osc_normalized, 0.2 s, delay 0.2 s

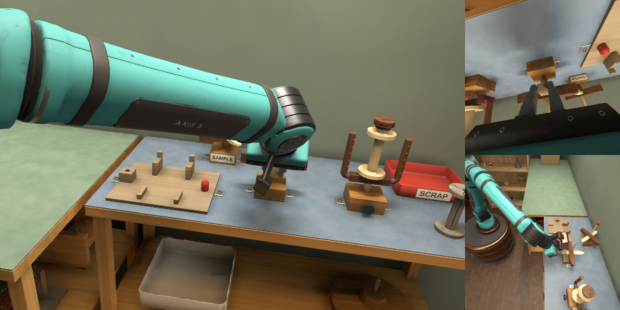R 579 -768 91, 63 -23 -74, 33 94 -1, 21. Camera -91 -510 453, 88 -22 -43, -20 -98 8

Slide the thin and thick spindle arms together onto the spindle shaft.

[0.000, 0.000, 0.000, 0.000, 0.000, 0.000, 1.00]
